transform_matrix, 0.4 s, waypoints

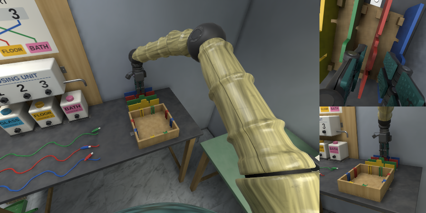R 952 -2 882, 0 0 -100, 98 21 0, 31. Camera 132 -13 1461, 73 -11 -67, -15 -99 0
matrix: -0.210 0.978 0.003 0.952 0.978 0.210 0.001 -0.002 0.000 0.003 -1.000 0.882; gripper: 0.031

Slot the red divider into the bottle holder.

matrix: -0.207 0.978 -0.002 0.951 0.978 0.207 0.003 -0.001 0.003 -0.001 -1.000 0.857; gripper: 0.025
